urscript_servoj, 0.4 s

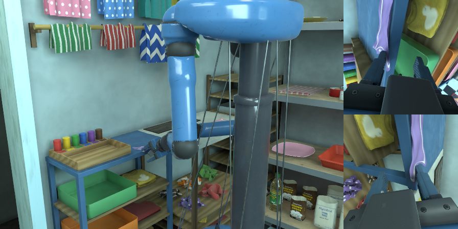R joints -39 -22 106 -46 -45 -29, 428 -82 714, 82 0 -57, 57 0 82, 57. L joints -39 -22 105 -47 -46 -28, 429 84 714, 83 0 -56, -56 -1 -83, 57. Torso joints 598. Base. Camera -752 1151 1323, 66 -71 -24, -73 -68 -1
servoj([-0.6796, -0.3823, 1.8438, -0.8072, -0.7922, -0.5081]) # right
rq_move(99) # right
servoj([-0.6805, -0.3804, 1.8385, -0.8259, -0.7954, -0.4852]) # left
rq_move(101) # left
set_torso([0.598])
set_base([0.000, 0.000, 0.0000])

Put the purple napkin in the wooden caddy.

servoj([-0.6565, -0.3750, 1.8719, -0.7582, -0.8081, -0.5771]) # right
rq_move(175) # right
servoj([-0.6587, -0.3747, 1.8642, -0.7735, -0.8111, -0.5534]) # left
rq_move(175) # left
